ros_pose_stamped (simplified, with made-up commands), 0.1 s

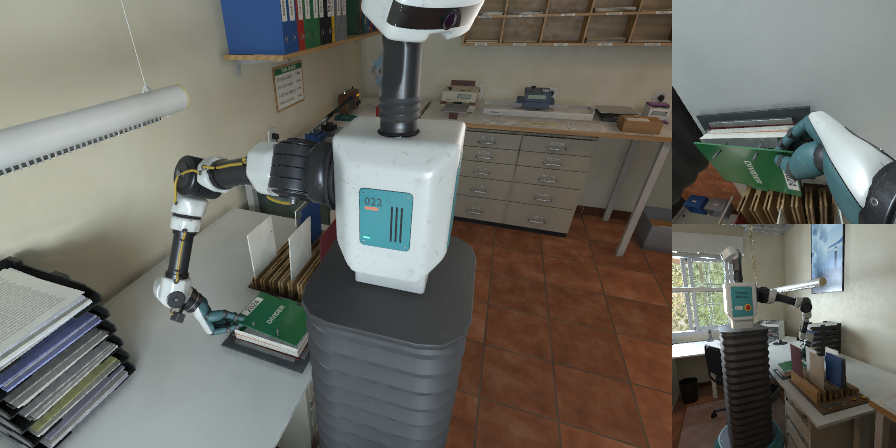R -48 -451 76, -58 76 -28, 22 -18 -96, 0, tips 14 39 124, 21 51 125, 4 51 125, -13 50 122, -26 53 107. Base. Camera 586 110 864, -80 -31 -51, -34 94 -4
pose: {position: {x: -0.0479, y: -0.4510, z: 0.0761}, orientation: {x: -0.749, y: -0.281, z: 0.174, w: 0.575}}
gripper: {position: 0.0000}
thumb: {thumb_x: 0.0144, thumb_y: 0.0391, thumb_z: 0.1239}
index: {index_x: 0.0212, index_y: 0.0510, index_z: 0.1250}
middle: {middle_x: 0.0040, middle_y: 0.0510, middle_z: 0.1249}
ring: {ring_x: -0.0134, ring_y: 0.0503, ring_z: 0.1221}
little: {little_x: -0.0257, little_y: 0.0528, little_z: 0.1071}
base: {forward: 0.0000, left: 0.0000, turn_left: 0.000}

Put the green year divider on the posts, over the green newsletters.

pose: {position: {x: -0.0493, y: -0.4536, z: 0.0754}, orientation: {x: -0.749, y: -0.281, z: 0.174, w: 0.575}}
thumb: {thumb_x: 0.0149, thumb_y: 0.0381, thumb_z: 0.1239}
index: {index_x: 0.0213, index_y: 0.0516, index_z: 0.1250}
middle: {middle_x: 0.0039, middle_y: 0.0516, middle_z: 0.1249}
ring: {ring_x: -0.0134, ring_y: 0.0508, ring_z: 0.1221}
little: {little_x: -0.0255, little_y: 0.0530, little_z: 0.1070}
base: {forward: 0.0001, left: 0.0000, turn_left: 0.000}
